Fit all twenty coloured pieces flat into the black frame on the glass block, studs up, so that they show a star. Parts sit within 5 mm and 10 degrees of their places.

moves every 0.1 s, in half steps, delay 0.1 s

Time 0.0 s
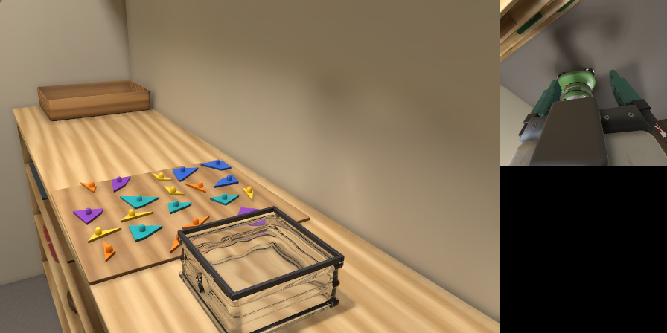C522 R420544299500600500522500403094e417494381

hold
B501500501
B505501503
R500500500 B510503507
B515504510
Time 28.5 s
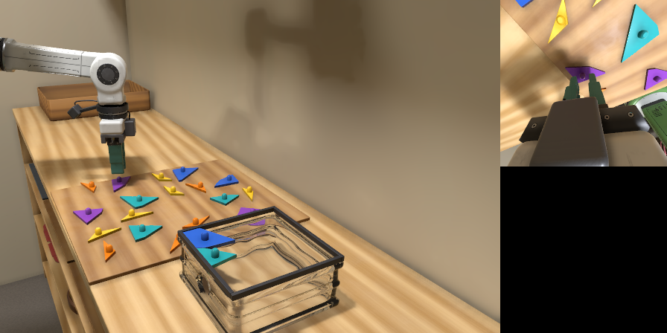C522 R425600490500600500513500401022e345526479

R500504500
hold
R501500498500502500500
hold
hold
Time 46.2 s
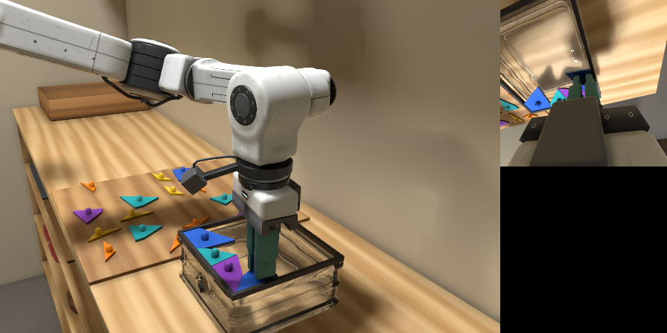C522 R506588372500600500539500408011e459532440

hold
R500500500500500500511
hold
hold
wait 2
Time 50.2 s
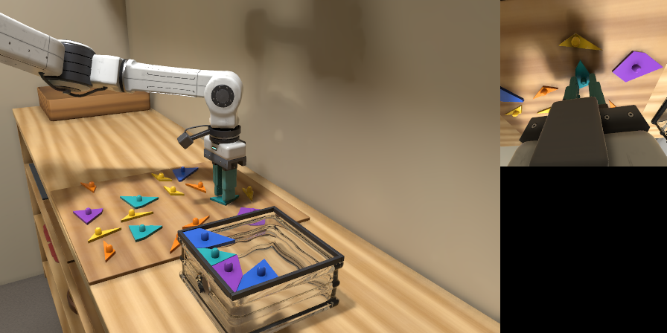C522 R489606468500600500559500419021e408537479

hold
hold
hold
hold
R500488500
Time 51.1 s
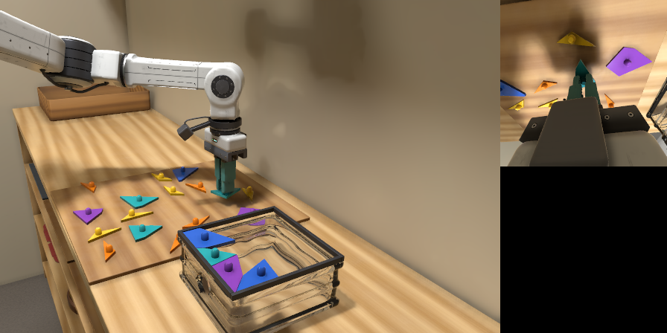C522 R490601466500600500558500418011e408535480

R524432405500516500500e549466494
R529438389500518500500e564474483
R531446381500518500500e575480472
R532454376500518500500e579482464
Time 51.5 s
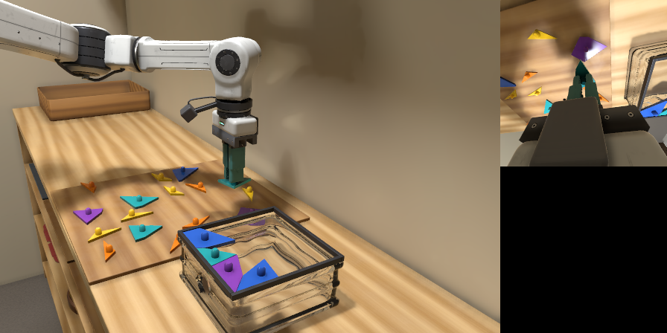C522 R496585445500600500548500412011e418528479

R534462375500520500500e583482457
R534466375500520500500e585484448
R533472372500520500500e582488441
R535478370498520499500e583488431
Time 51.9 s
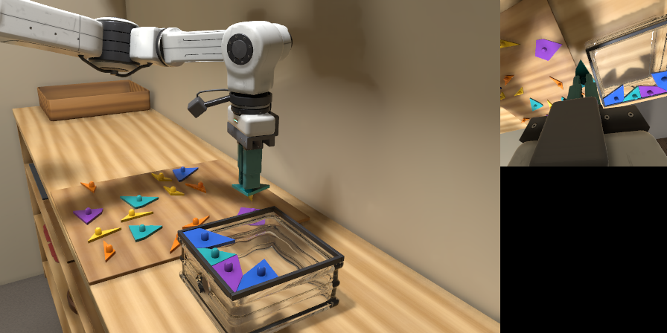C522 R503577418500600501535501406011e436525470

R535484370498520499500e581486424
R535494373500520500500
R531506378500520500500
R526522397498516499500
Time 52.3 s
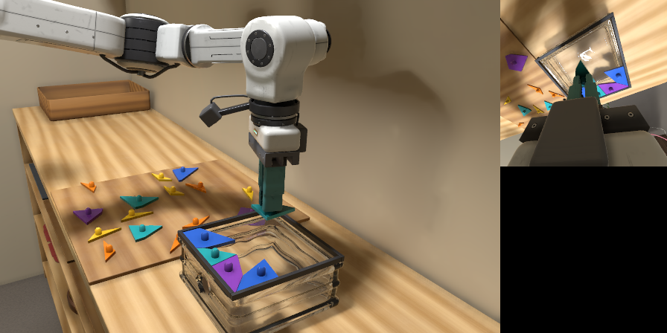C522 R511575391500600501520501402011e453522454

R520534423498512499500
R512534458e518512463
R504528483500504500500e506504487
R501516496e500504497
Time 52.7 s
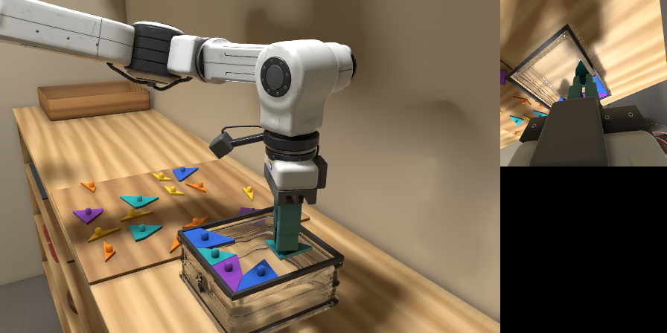C522 R514581378500600500513500401011e461525441

hold
hold
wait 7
R500502500
R500506500
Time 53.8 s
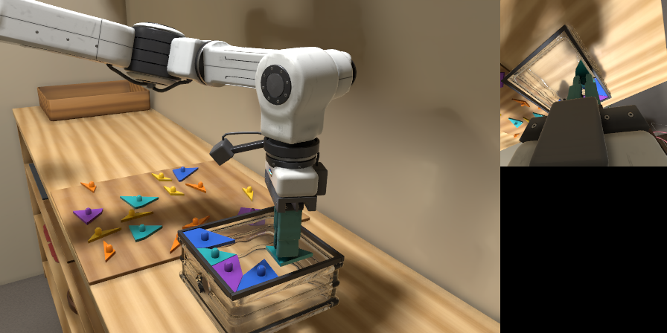C522 R514583377500600500512500401011e461525440

R500510500
R499510502
R500510500
R500510500
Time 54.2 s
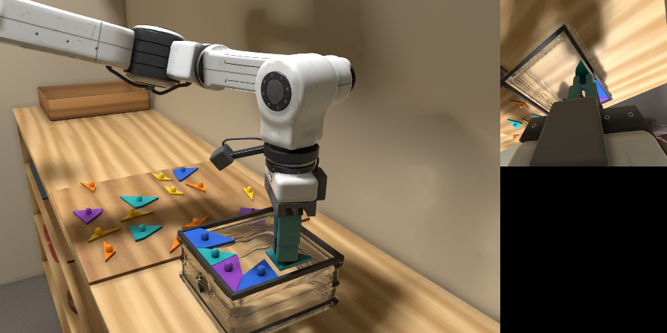C522 R514585377500600500512500401011e461526440

R500512500
R500510500
R498506496
R497502495
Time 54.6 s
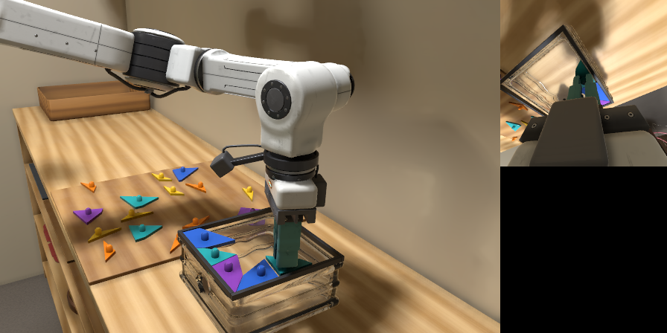C522 R514587377500600500512500401011e461527440

R498502496
R498502499
hold
R500500500
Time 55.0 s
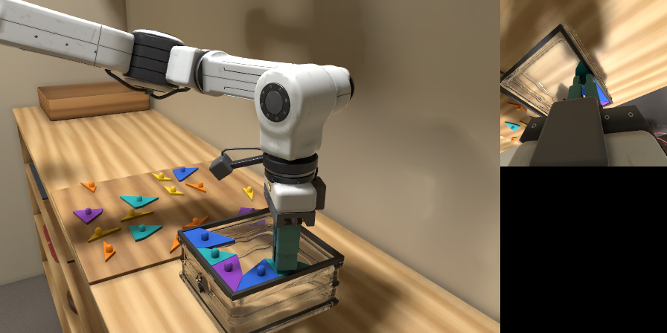C522 R514588376500600500512500401011e461528439

R500500500
hold
R498500499500500500511
hold
R500500500
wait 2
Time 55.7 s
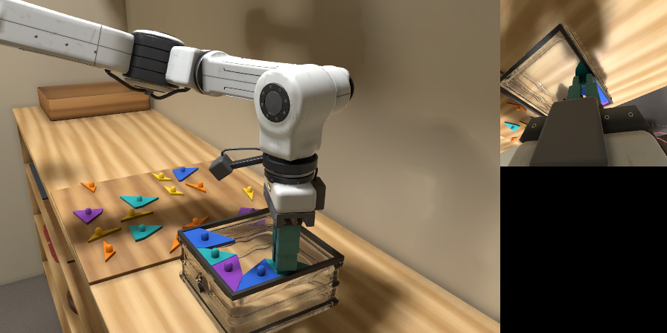C522 R514588376500600500512500401017e461528439

hold
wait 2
R500488500
R499476504
R497464523500496500500
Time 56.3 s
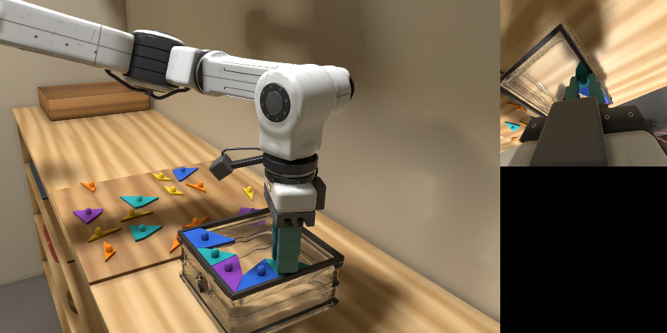C522 R514587376500600500512500401022e461528439

R495460547500492500500
R492466582500486500500e469480563
R487480606500482500500
R485492622500480500500
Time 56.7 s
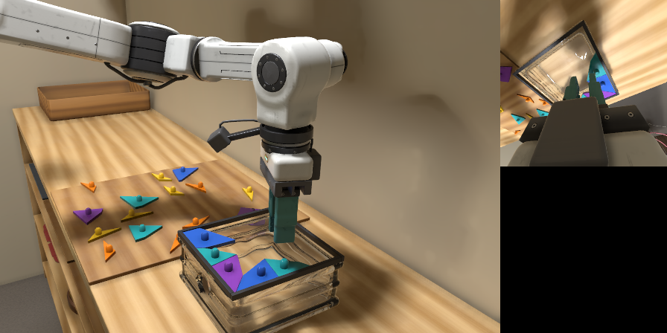C522 R513580386500600500518500402022e457524447

R486500626500480500500
R485508628500480500500e435500569
R484516627500480500500
R485524625500480500500
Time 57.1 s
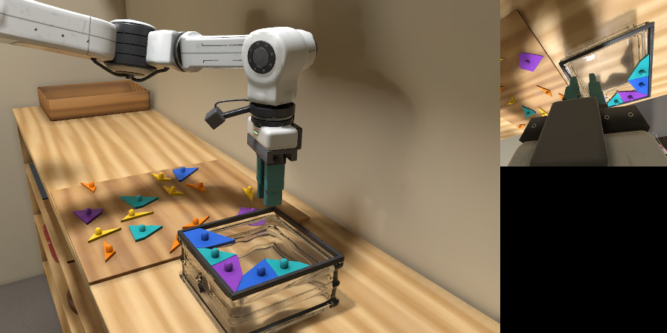C522 R510580413500600500532500405022e444525463

R486534623502482501500
R485548615502482501500e448516532
R488558602500484500500e455520523
R491564573500488500500e468526510
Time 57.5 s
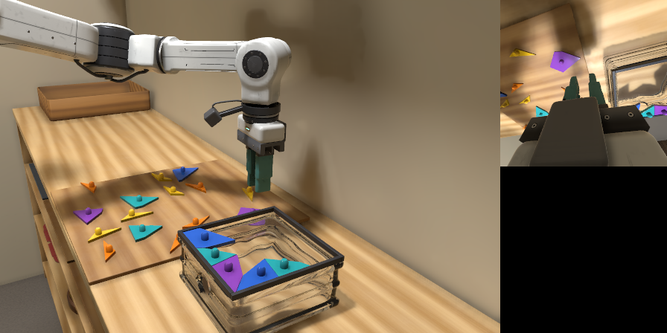C522 R506587438500600500545500411022e431528472

R493562546500492500500
R498548522
R499532507
R500514500
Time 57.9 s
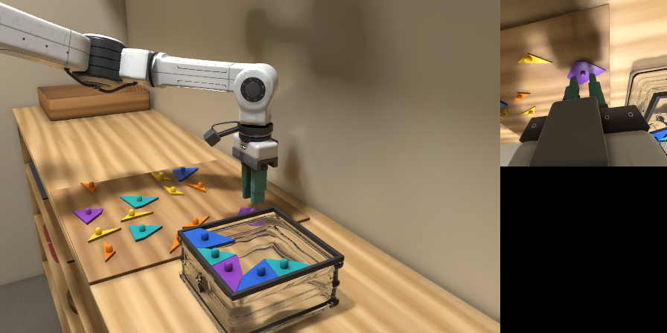C522 R505600450500600499551500414022e426533473

hold
hold
hold
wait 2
R501508498
